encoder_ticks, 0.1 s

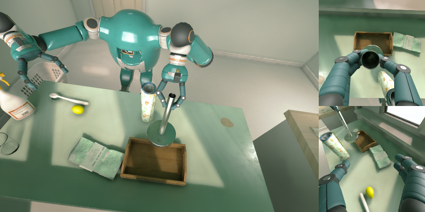R joints 88 68 -10 93 99 -81 78, 608 -197 1092, 44 70 -57, 83 -55 -3, 105, tips 0 -61 146, 12 61 147, -12 61 147. L joints 115 67 -39 82 -107 104 -55, 654 276 1088, 50 -1 -87, -2 -100 -1, 15, tips 0 17 145, 12 -14 146, -12 -17 147. Torso joints 348. Camera 990 231 1511, -60 2 -80, -10 99 10
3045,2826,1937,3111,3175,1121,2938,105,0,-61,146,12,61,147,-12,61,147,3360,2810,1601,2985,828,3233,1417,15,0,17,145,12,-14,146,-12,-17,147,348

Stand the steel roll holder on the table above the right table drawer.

3103,2818,1877,3079,3110,1106,2971,110,0,-64,145,12,63,146,-12,63,146,3391,2746,1585,2969,820,3226,1418,0,0,-7,134,12,3,138,-12,3,139,348
